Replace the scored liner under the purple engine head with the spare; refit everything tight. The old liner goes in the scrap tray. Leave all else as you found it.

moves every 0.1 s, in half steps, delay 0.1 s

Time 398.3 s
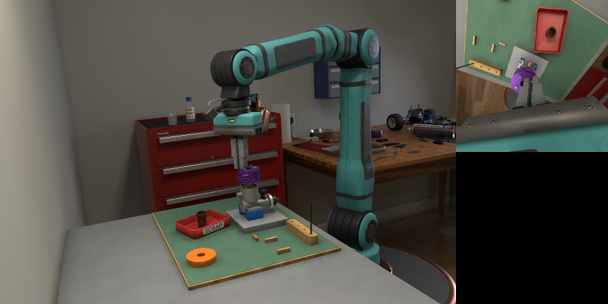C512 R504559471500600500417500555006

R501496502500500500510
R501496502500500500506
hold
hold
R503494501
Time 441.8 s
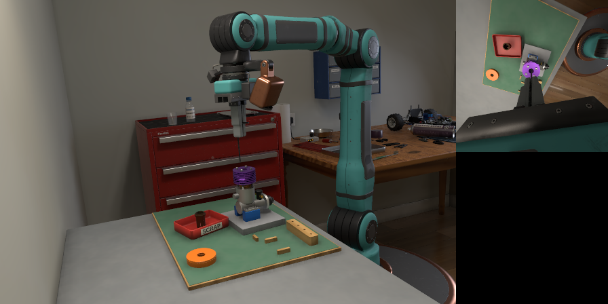C512 R505540471500600500542500591003

R500498506500344500500
R501498506500360500500
R502498504500402500500
hold
hold
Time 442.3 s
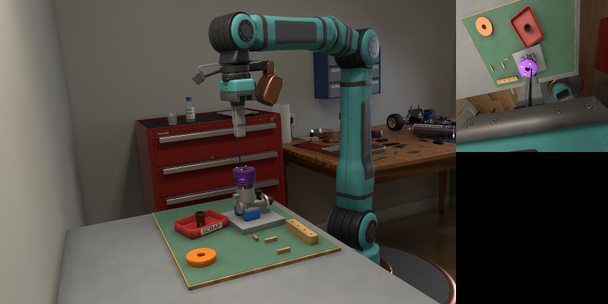C512 R505540471500600500457500590003

R501498503499492502500
hold
hold
hold
R491496495
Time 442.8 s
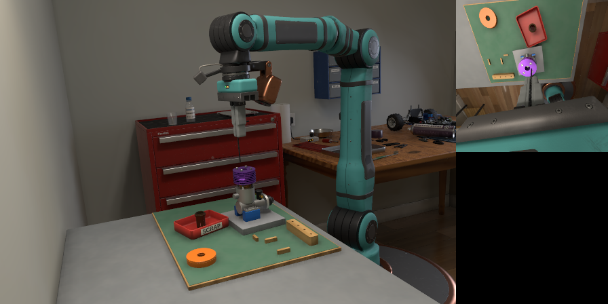C512 R505540471500600500452500587003

R485496490
R483496489
hold
hold
hold
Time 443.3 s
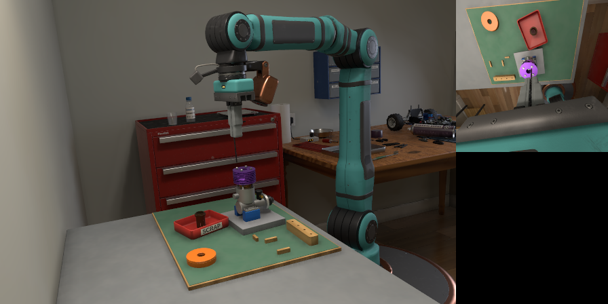C512 R502540470500600500452500588003

R501498503
hold
R501500503
R503506504
R504514502
R504518502
R502518501
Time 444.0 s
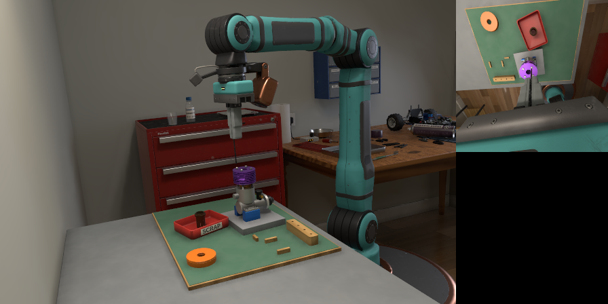C512 R502542470500600500452500588003

R500512500500506500500
R499506502500512500500
R500502500500516500500
R503500499500518500500
R504500500500520500500
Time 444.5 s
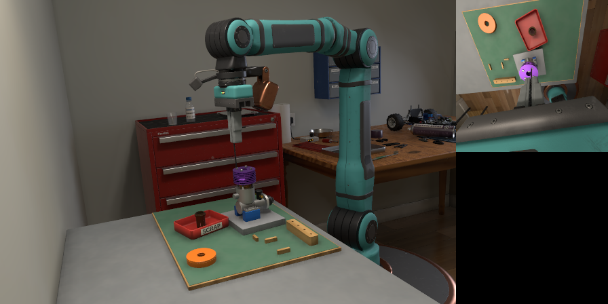C512 R502543470500600500458500591003

R506500501500520500500
R505500502500520500500
R505500504500520500500
R502500505500520500500
R500500506501520498500
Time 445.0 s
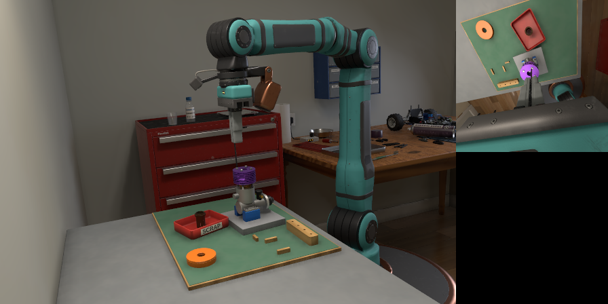C512 R503543470499600500470500595003

R497500503501520498500
R498500501500520500500
R500502500500518500500
R502502499500520502500
R502502498500534502500
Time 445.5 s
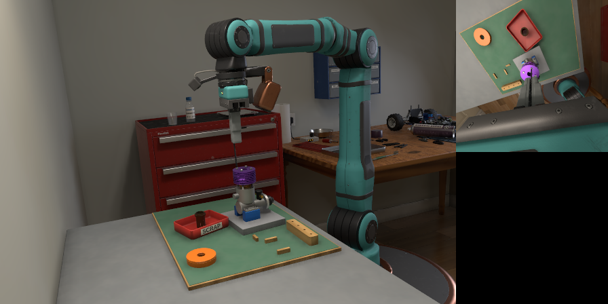C512 R502543470500600500482500598003

R502502498500552500500
R502498498500568500500
R502498498500576500500
R502498498498578500500
R500498498498576500500
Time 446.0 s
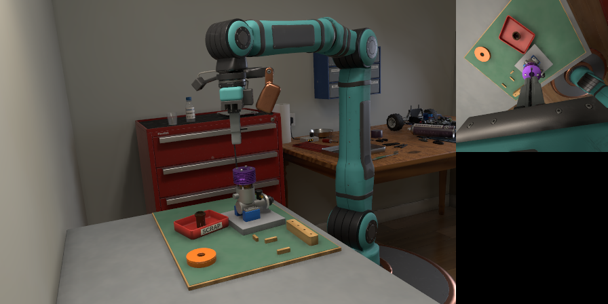C512 R503544469500600501516499599003

R500498500498570500500
R500498500498562501500
R500498500498556501500
R500498500500550500500
R500498500500548500500
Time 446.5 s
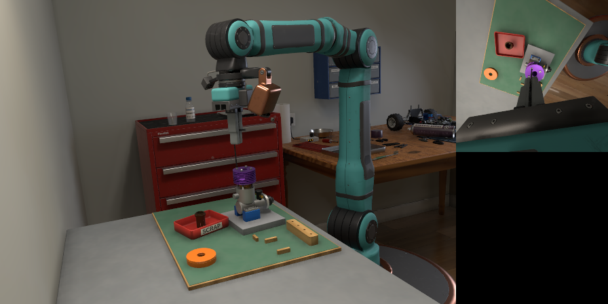C512 R502544469500600500559500581003

R500498500499548498500
R500498500497548500500
R500498500497548500500
R500498500499548501500
R500498500500544500500
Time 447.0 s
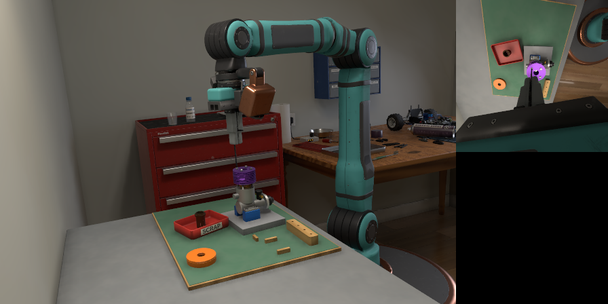C512 R502544469500600500580500559003

R500498500500534500500
hold
hold
hold
hold
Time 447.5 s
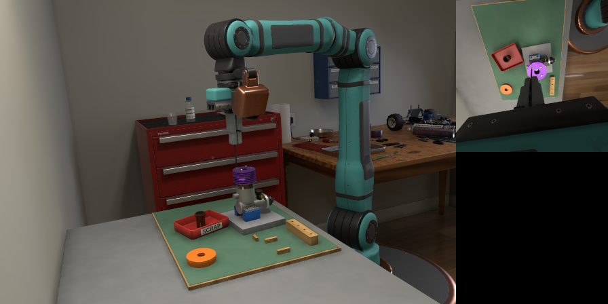C512 R502544468500600501588500547003

hold
R502498501497514501500
R502498501497528501500
R502498501497540501500
R500498500498544499500
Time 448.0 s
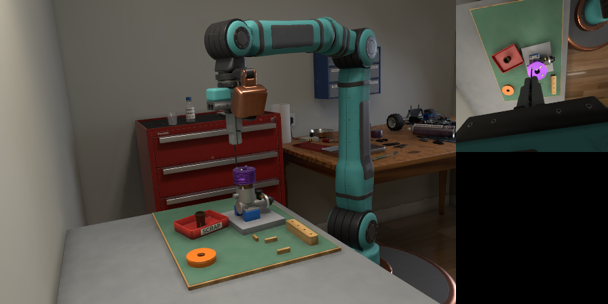C512 R502544468500600500592500538003

R500498500498546499500
R500498500498546499500
R499498502498546499500
R500498502498546500500
R500498502498548500500
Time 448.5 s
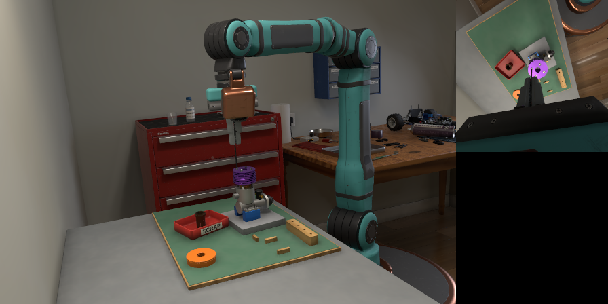C512 R501544468500600500600500510003

R500498502498548500500
R500498502498548500500
R500498502498548500500
R500498502498548500500
R500498502498548500500
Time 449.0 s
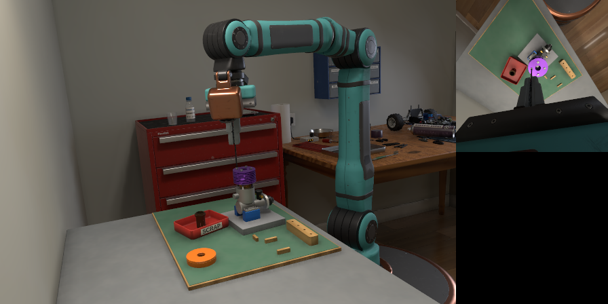C512 R501544468500600500598500479003

R500498502498548500500
R501498502498548501500
R501498502498548501500
R501498502498548501500
R501498502498548501500
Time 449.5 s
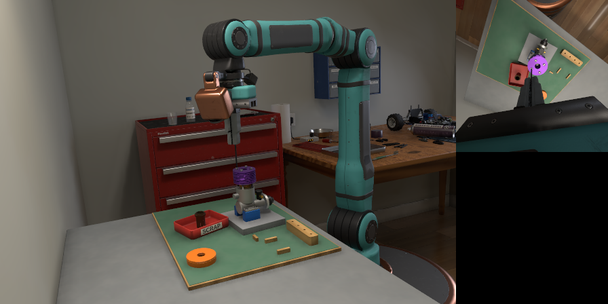C512 R501544469500600500587500451003

R501498502498548501500
R501498502498548501500
R500498503497548500500
R500498503497548500500
R500498503497546500500
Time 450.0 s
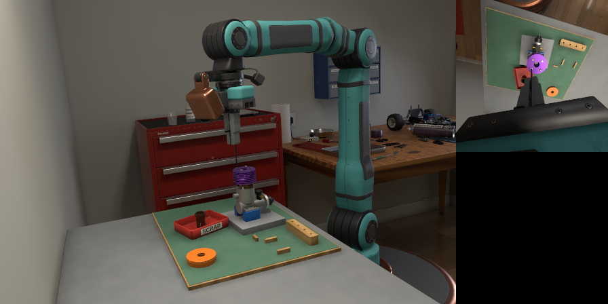C512 R501544469500600500569500427003

R501498501499538501500
R502498501499530502500
R502498501499524502500
R502498501497520500500
R502498501497518501500
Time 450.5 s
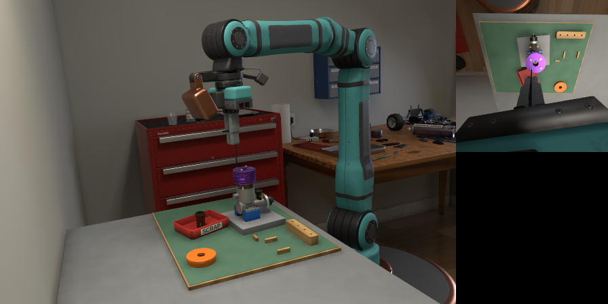C512 R500544469500600500554500416003

R502498501497518501500
R502498501497518501500
R502498501497518501500
R502498501497518501500
R502498501498518499500
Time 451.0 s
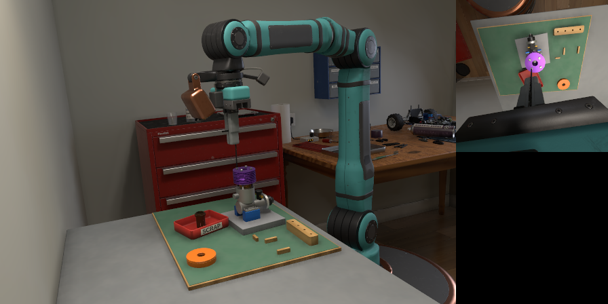C512 R500544469500600500546500411003

R502498501500518500500
R502498501498518499500
hold
R502498501497510501500
hold
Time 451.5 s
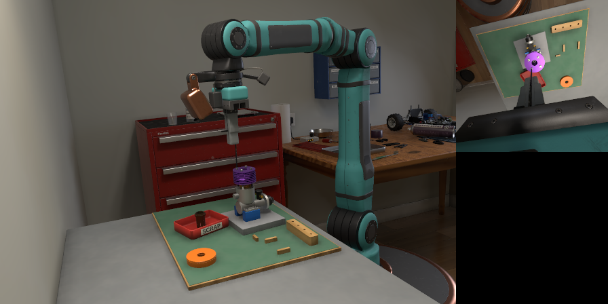C512 R500544469500600500537500407003

hold
hold
hold
R502498501497514501500
R501498503497526501500
R501498503497536501500
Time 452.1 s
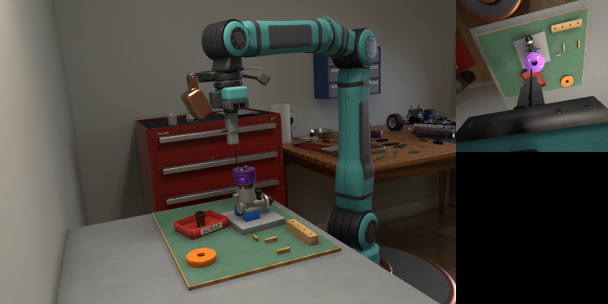C512 R500544469500600500534500406003

R501498503498542499500
R501498502498544499500
R501498502500544500500
R502498502500544502500
R502498502498544502500
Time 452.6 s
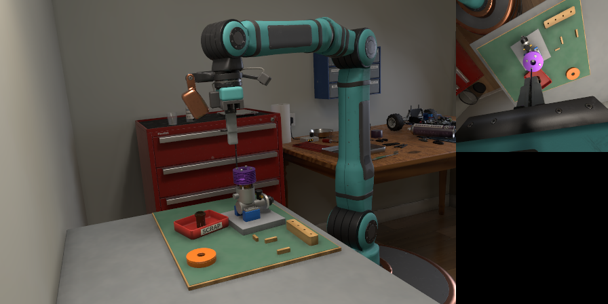C512 R500544469501600500510500401003

R502498502498544502500
R502498502498542500500
R502498502498532500500
hold
hold
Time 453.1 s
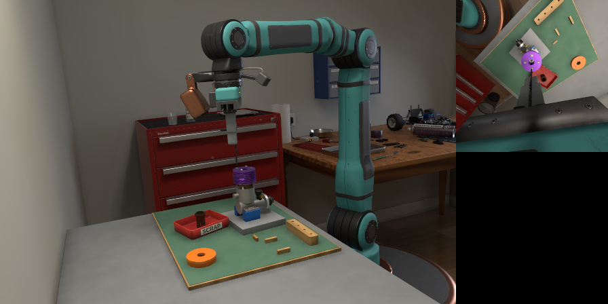C512 R500544470501600500486500401003

hold
hold
hold
R502498500498486502500
R502498500498470502500
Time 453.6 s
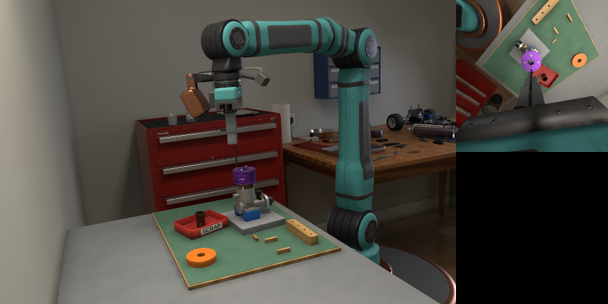C512 R500544470500600500485500401003

R502498498500466502500
R502496500500472502500
hold
R502492500
R502488500
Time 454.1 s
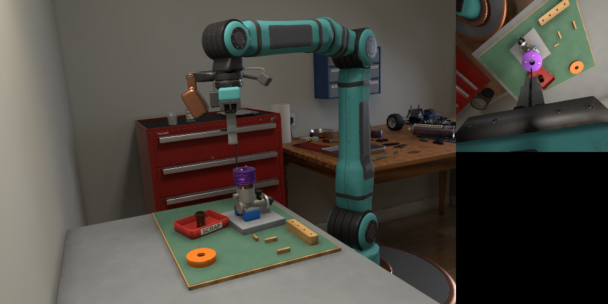C512 R500543469500600500501500400003

R502486500
hold
hold
R500496502500498500500
R500496502
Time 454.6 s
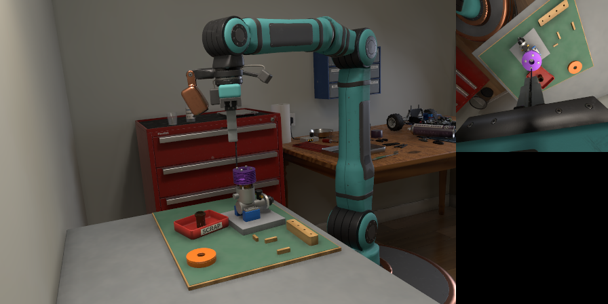C512 R500542469499600500502500400003

hold
hold
R504496502500480500500
R506496504500456500500
R508492504500422500500
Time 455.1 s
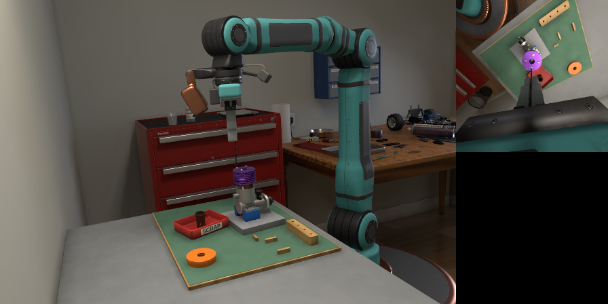C512 R500542469500600500510500400003

R510492505500394500500
R511490506500376500500
R513492506500366500500
R512492507500362500500
R512494507500360500500
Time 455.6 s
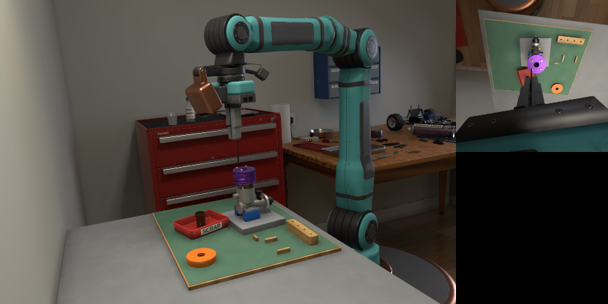C512 R502541470500600500575500434003

R511496506500358500500
R511496507500358500500
R511496507500358500500
R511496506500360500500
R512496506500360500500
